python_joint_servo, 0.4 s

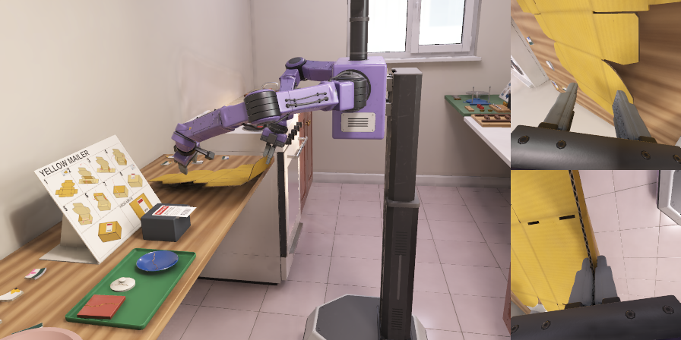R joints 97 36 63 128 -103 -73 35, 403 -53 930, 33 15 -93, -94 6 -33, 7. L joints 89 42 69 72 -26 -46 -3, 652 152 968, 27 -67 -69, 37 74 -56, 50. Torso joints 822. Base. Camera 29 1652 1439, 23 -93 -30, -97 -22 -5
right.servo_j([1.686, 0.624, 1.092, 2.234, -1.800, -1.273, 0.608])
right.gripper.move(0.007)
left.servo_j([1.560, 0.727, 1.207, 1.251, -0.461, -0.809, -0.054])
left.gripper.move(0.050)
torso.move(0.822)
base.move(0.000, 0.000, 0.000)

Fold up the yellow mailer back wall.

right.servo_j([1.674, 0.678, 1.099, 2.295, -1.840, -1.275, 0.623])
right.gripper.move(0.000)
left.servo_j([1.399, 0.741, 1.290, 1.204, -0.357, -0.557, -0.070])
left.gripper.move(0.053)
torso.move(0.824)
